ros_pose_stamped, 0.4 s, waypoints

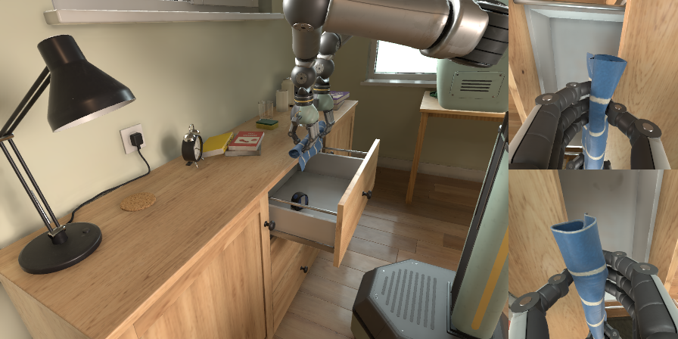R 488 -30 295, 1 8 -100, -100 2 -1, 34, tips 0 -33 145, 23 14 147, 0 19 146, -23 19 146. L 484 123 295, 0 -6 -100, 100 -2 0, 6, tips 0 18 146, 23 -7 147, 0 -6 147, -23 -5 148. Base. Camera 131 1030 667, 48 -77 -43, -86 -50 -6
right_pose: {position: {x: 0.4876, y: -0.0298, z: 0.2950}, orientation: {x: -0.699, y: 0.714, z: 0.024, w: 0.030}}
right_gripper: {position: 0.0340}
right_thumb: {thumb_x: 0.0000, thumb_y: -0.0327, thumb_z: 0.1448}
right_index: {index_x: 0.0230, index_y: 0.0139, index_z: 0.1474}
right_middle: {middle_x: 0.0000, middle_y: 0.0191, middle_z: 0.1462}
right_ring: {ring_x: -0.0230, ring_y: 0.0186, ring_z: 0.1461}
left_pose: {position: {x: 0.4845, y: 0.1226, z: 0.2953}, orientation: {x: 0.712, y: 0.701, z: -0.023, w: 0.021}}
left_gripper: {position: 0.0063}
left_thumb: {thumb_x: 0.0000, thumb_y: 0.0182, thumb_z: 0.1458}
left_index: {index_x: 0.0230, index_y: -0.0070, index_z: 0.1468}
left_middle: {middle_x: 0.0000, middle_y: -0.0058, middle_z: 0.1474}
left_ring: {ring_x: -0.0230, ring_y: -0.0055, ring_z: 0.1477}
base: {forward: 0.0000, left: 0.0000, turn_left: 0.000}

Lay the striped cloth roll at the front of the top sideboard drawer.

right_pose: {position: {x: 0.4468, y: -0.0526, z: 0.2305}, orientation: {x: -0.704, y: 0.710, z: 0.024, w: 0.027}}
right_gripper: {position: 0.0191}
right_thumb: {thumb_x: 0.0000, thumb_y: -0.0160, thumb_z: 0.1408}
right_index: {index_x: 0.0230, index_y: 0.0042, index_z: 0.1440}
right_middle: {middle_x: 0.0000, middle_y: 0.0123, middle_z: 0.1443}
right_ring: {ring_x: -0.0230, ring_y: 0.0112, ring_z: 0.1439}
left_pose: {position: {x: 0.4410, y: 0.0998, z: 0.2319}, orientation: {x: 0.708, y: 0.706, z: -0.024, w: 0.020}}
left_gripper: {position: 0.0000}
left_thumb: {thumb_x: 0.0000, thumb_y: -0.0008, thumb_z: 0.1378}
left_index: {index_x: 0.0230, index_y: 0.0014, index_z: 0.1433}
left_middle: {middle_x: 0.0000, middle_y: 0.0042, middle_z: 0.1426}
left_ring: {ring_x: -0.0230, ring_y: 0.0048, ring_z: 0.1432}
